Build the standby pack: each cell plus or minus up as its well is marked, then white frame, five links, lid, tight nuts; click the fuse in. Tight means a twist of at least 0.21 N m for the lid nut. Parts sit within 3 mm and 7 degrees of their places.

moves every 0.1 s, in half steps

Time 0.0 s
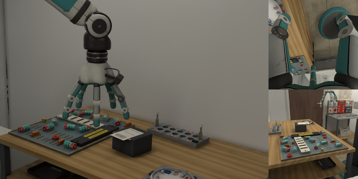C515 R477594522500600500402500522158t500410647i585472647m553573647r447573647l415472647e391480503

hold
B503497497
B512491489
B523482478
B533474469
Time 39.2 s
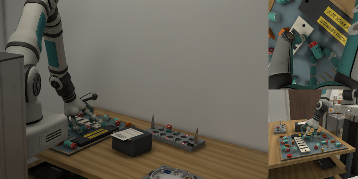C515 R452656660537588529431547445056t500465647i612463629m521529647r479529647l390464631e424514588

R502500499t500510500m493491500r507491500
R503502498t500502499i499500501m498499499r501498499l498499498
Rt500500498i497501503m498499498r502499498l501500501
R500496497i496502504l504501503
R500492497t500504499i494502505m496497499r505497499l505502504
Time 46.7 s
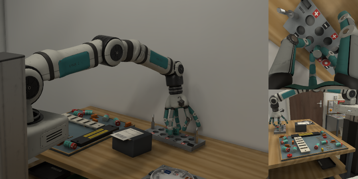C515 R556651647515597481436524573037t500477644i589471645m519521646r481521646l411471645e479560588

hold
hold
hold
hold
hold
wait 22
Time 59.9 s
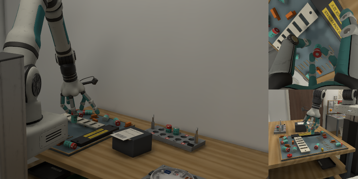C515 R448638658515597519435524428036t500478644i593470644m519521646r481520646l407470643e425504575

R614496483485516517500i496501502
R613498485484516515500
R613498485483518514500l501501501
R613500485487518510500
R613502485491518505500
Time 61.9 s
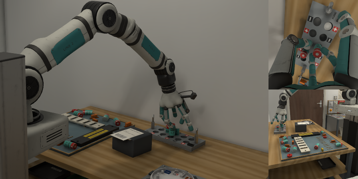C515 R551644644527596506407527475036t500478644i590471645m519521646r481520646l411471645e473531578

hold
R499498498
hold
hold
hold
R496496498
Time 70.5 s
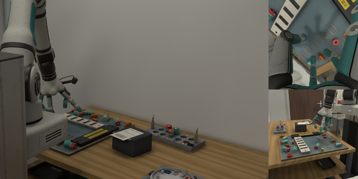C515 R421636653518596523433529431062t500461646i612464629m523531647r477532647l387464629e417500571

R378504504516486485500
R378508504514486486500
R381514505513488484500
R393526503512488486500
R433540502508492491500
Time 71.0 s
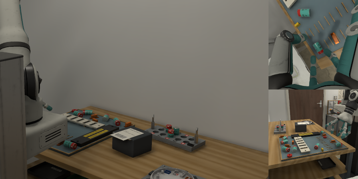C515 R389641655528589537448546428062t500461646i612464629m523531647r477532647l387464629e399505573

R474546500
R496530498
hold
hold
hold
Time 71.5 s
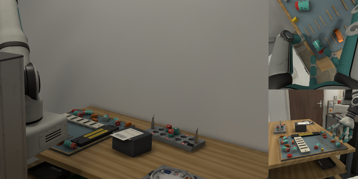C515 R388647655528588538448547429062t500461646i612464629m523531647r477532647l387464629e395509577

hold
hold
R503498498
hold
R503498498
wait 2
R502518496501498502500
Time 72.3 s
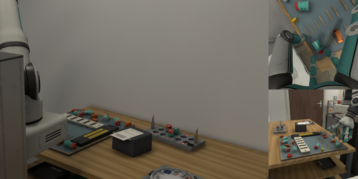C515 R388647655528588538448547429062t500461646i612464629m523531647r477532647l387464629e395509577

R502538496
R500536497502498499500
R502524499
R502514496
R502508496
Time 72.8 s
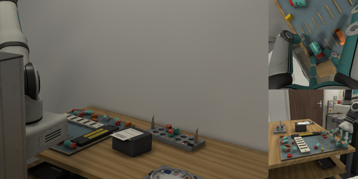C515 R389655655528588539449547428062t500461646i612464629m523531647r477532647l387464629e393513582

R500502497
hold
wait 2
R500500497t500503500m498497500r502497500
R500502497t500506500m496495500r504494500
R502502499t500509500m494492500r506492500
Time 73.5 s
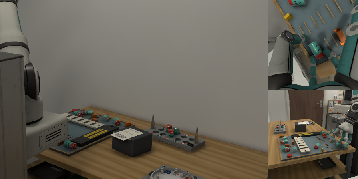C515 R388656655527588539449547428057t500464646i612464629m522529647r479530647l387464629e393514582

R502502499t500511500m493491500r507491500
Rt500501499i499500500m499499499r501498499l501500501
R500500497t500500499i495502504m498499498r502499498l505501504
R500496497i494502505l506502505
R500492497t500505499m495496499r505496499l506502505
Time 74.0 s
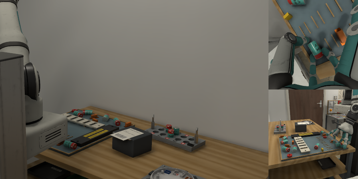C515 R388657655527588539449547428045t500470646i609465632m519524646r481524646l391465632e393514583

R502482496i495501504l506502505
R502474496i494502504l506502505
R500464497i494502504l506502505
R502454499i495502504l505502503
R502450499l502501502
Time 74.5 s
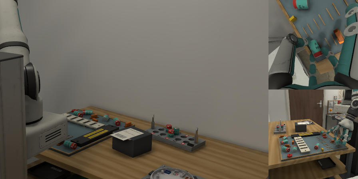C515 R389649655527588539449547428039t500475645i601467638m519522647r481522647l399467639e395509578

R500454497i496501503
R500464497l502500501
R500474497l498499498
R503486498
Rl500500499
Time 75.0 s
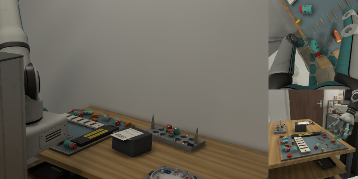C515 R389641655527588539449547428039t500475645i598468641m519522647r481522647l399467639e397505573

R500498497l503501502
Rl504502503
Rl503501502
hold
hold
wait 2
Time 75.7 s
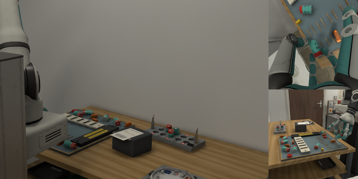C515 R388641655527588539449547428039t500475645i597468641m519522647r481522647l403469641e397505573

R502492499
R502488499t500499501m496499499r504499499l499500499
R500486497i501500499l498499499
R500486497i502499498m497499499r503500499l497499498
Ri503499498l497499498
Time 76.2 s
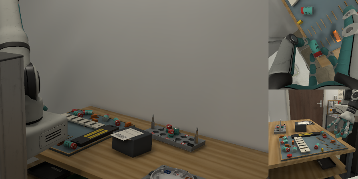C515 R388638655527588539449547428040t500474646i598468640m519522647r481522647l401468640e398504572

Ri504499498l497499498
Rt500499500i503499498m497500499
Ri502499499l498499498
Rl498499499
Ri501500499
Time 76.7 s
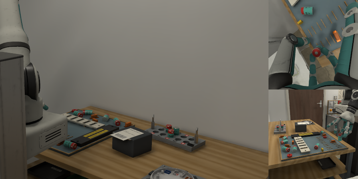C515 R388638655527588539449547428041t500473646i603466638m519523646r481522647l397466637e398504572

Ri501500499l499500499
hold
hold
Rl499500499
hold
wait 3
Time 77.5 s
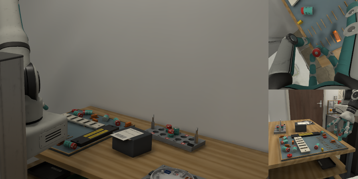C515 R388638655527588539449547428041t500473646i603466637m519523646r481522647l397467637e398504572

R512466496505508506500t500501500m496498499r504498499
R525440496510520510500t500504499i497501502m495496498r505497498l503501502
R552450495512544516500t500504498i494502504r505496498l504501503
R572478494509564521500i494502504r505497498l505502504
R584494497507572522500i493502504l506502504
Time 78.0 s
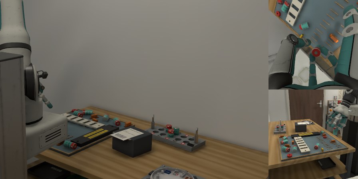C515 R401629654529589535421543457036t500477644i598468640m519521646r482521646l401468639e404499566

R584498497509576521500i493502504l507502504
R585500494509576518500i493502504l507502504
R585500494509576518500i494502503l507502503
R586498496509578518500l505502503
R586498496509578518500
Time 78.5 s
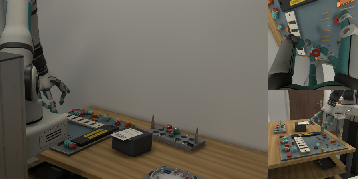C515 R425630653533592519408527528036t500477644i590471645m519520646r482521646l410471645e412500569

R585500494511578517500
R585500494512578516500
R585500494511578514500
R586500496511580514500
R586500496513580513500
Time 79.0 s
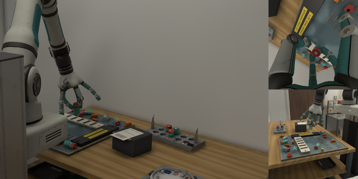C515 R448631652528596506451509587036t500477644i589471645m519520646r482520646l411471645e422502573

R586500493513578513500
R586498493513578513500
R586500493513578513500
R585500494510578513500
R586500493510578513500
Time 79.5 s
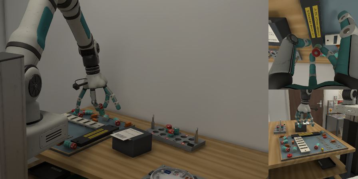C515 R471632651517599499524497597036t500477644i589471645m519520646r482520646l411471645e434505576

R586500493512578511500
R586500493512578511500
R586500493513576513500
R586500493513574513500
R586500493510574513500
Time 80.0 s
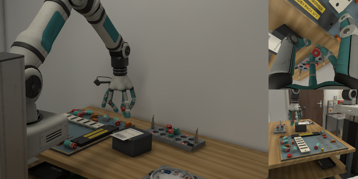C515 R495632650504600502583495555036t500477644i589471645m519520646r482520646l411471645e448510577

R586500493510574513500
R586500493511572514500
R585500491511572514500
R585500491510572515500
R585500491511570517500
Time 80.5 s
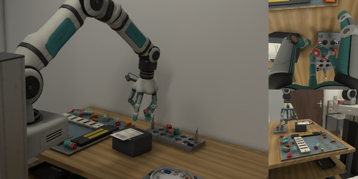C515 R518633649494599511599508488036t500477644i589471645m519520646r482520646l411471645e462518576

R586502493511568517500
R585502491511566517500
R583500493512566518500
R583500493512564518500
R583502493512562518500
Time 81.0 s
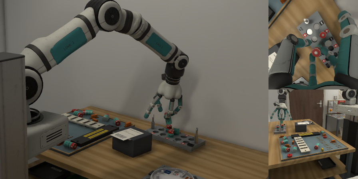C515 R542634648488595527570528434036t500477644i589471645m519520646r482520646l411471645e476529573

R583504493513562520500
R583512493515560522500
R573524493512552521500
R546540494507532515500
R517546499502514506500
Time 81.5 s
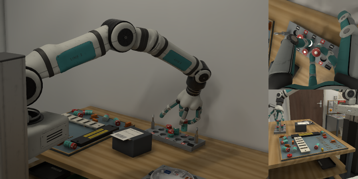C515 R560641647486590541529543415036t500477644i589471645m519520646r482520646l411471645e488544570

R500530500
hold
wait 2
R499498498
hold
hold
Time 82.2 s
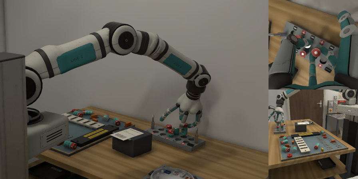C515 R560644647487590541529543415036t500477644i589471645m519520646r482520646l411471645e489547570

hold
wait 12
R498502497500498503500
R498506497498498504500
R499508496
R498506497
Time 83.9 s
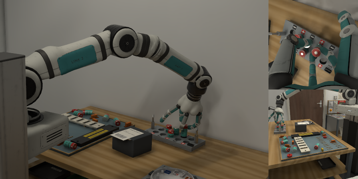C515 R560645647485590540529543414036t500477644i589471645m519520646r482520646l411471645e490549570

R495506497
R496504498
R497506500
R499512498
R499514498
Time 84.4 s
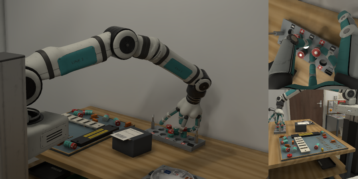C515 R559649647485590540529543414036t500477644i589471645m519520646r482520646l411471645e490550571

R499512498
R497506500
hold
R499498498
hold
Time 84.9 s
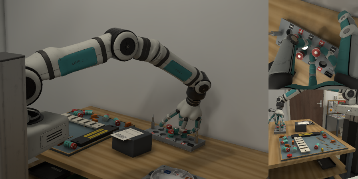C515 R559650647485590540529543414036t500477644i589471645m519520646r482520646l411471645e490552571

hold
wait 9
R496498498
R496500498t500498501i503499499m496501499r503500499l497499498
R499498498t500491502i511496494m500506500r500505500l487496493
R499496498t500486503i519494488m503510501r496510501l487495492
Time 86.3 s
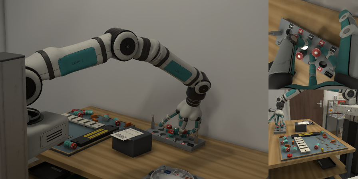C515 R559650647485590540529543414039t500475645i593470643m519522646r481522646l407470643e490552571

R499494498t500486502i517495489m504510500r496510500l485495490
R497488500i512496491m504508500r496509500l489496492
R494462499498500501500i507498494m502504500r498504500l489496491
R487436506496502501500t500499500m501501500
R456434528488506497500i504499496l497499497
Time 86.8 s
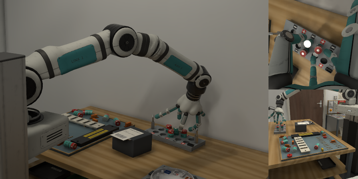C515 R559643647485591539528542414063t500461647i610464632m523532646r477532646l389464630e489547571

R422450549478510495500
R402468563472514494500
R398482565471516495500
R398488565472516494500
R400488564474516493500
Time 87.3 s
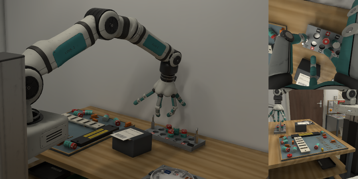C515 R534635663493598518518519403063t500461647i610464632m523532646r477532647l387463629e473536582

R400490564479516493500
R402494563488516494500
R400498561498518497500
R402500560507518499500
R402504560517516502500
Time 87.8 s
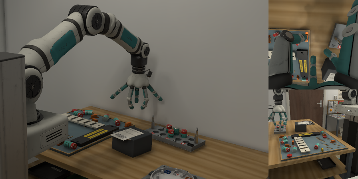C515 R507635680500600510502510401063t500461647i610464632m523532646r477532647l387463629e459534592

R404506559522516503500
R402508557525516503500
R402510557527516505500
R410522554525514506500
R422534546522512505500
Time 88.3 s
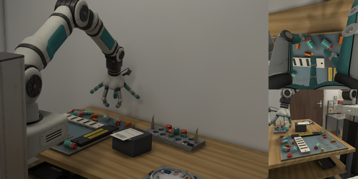C515 R480638698500595532487531406063t500461647i610464632m523532646r477532647l387463629e447529595

R453546527515508503500
R485548507
R500530497
R503508498
hold
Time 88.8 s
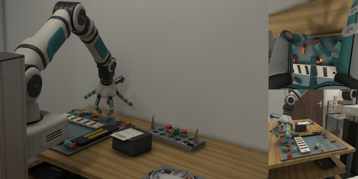C515 R474647702500593538483537409063t500461647i610464632m523532646r477532647l387463629e445533598

hold
R501518494501498502500
R499536493501496502500
R501536494
R500522497
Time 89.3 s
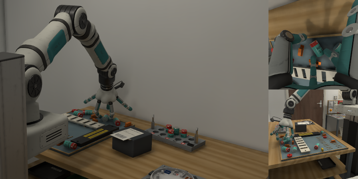C515 R474654701499592538484537409063t500461647i610464632m523532646r477532647l387463629e446536599

R500514497
R500508497
R500502497
hold
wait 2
R502500496t500503500i502499498m498498500r502497500
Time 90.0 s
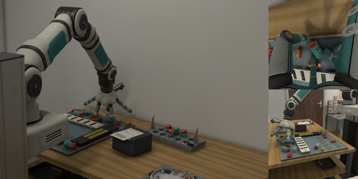C515 R474656701499592538484537409063t500461647i610464632m523532646r477532647l387463629e446537600

R502502496t500507500m496495500r504494500
R500502497t500510500m494492500r506492500
Rt500511500m494491500r506491500
R502500499t500501499m500500499r500499499
R502500499t500500498i499500500m499500498r501499498l504501504
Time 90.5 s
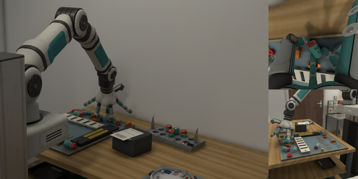C515 R474657701499592538484537409044t500472646i611464631m520524647r481524647l387463629e447538600

Ri497501503l506502505
Rt500505499i496501503m496496499r504496499l506502505
Ri497501502m496496500l506502505
Ri498501502l506502505
R500496497t500501500i495502504l506502505
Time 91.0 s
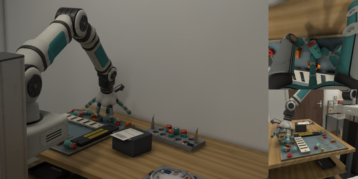C515 R474657701499592538484537409041t500474645i605466635m519524646r481523646l395466636e447538600

R500490497i495502504l504501503
R502482496i497501502r504499499l501500500
R502474496l499500499
R503462498i499500500l500501500
R505456496i498501501l503501502
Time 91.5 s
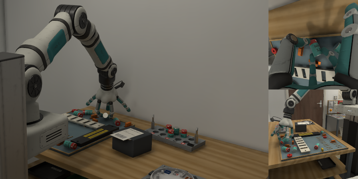C515 R474652701499592538484537409040t500475645i601467639m519523646r481522646l398467638e446535598

R505468496i497501502
Ri496501502
hold
Rl501501501
R500496497
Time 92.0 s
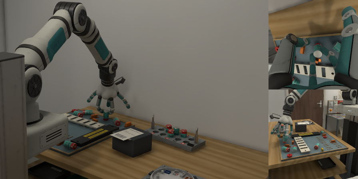C515 R475648701499592538484537409040t500475645i596469641m519523646r481522646l402468641e446533597

R500484497
R503472498l500500499
R503464498
R503466498l500499500
R502478499l501500500
